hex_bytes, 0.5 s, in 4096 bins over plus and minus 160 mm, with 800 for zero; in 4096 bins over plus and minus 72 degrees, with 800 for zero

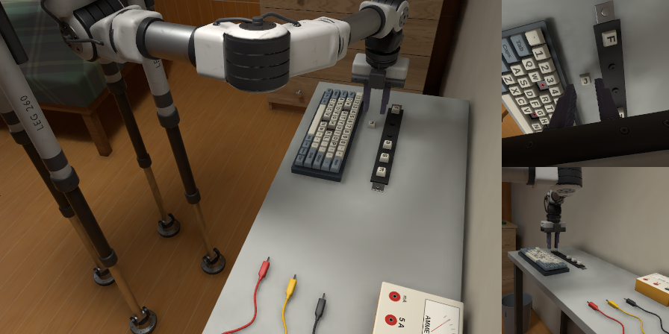R 232 608 805, 0 100 0, 94 0 -35, 27. Base. Camera 662, -6 69 72, 100 9 0

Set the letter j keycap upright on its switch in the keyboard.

7C47F5940800800816C11800800800
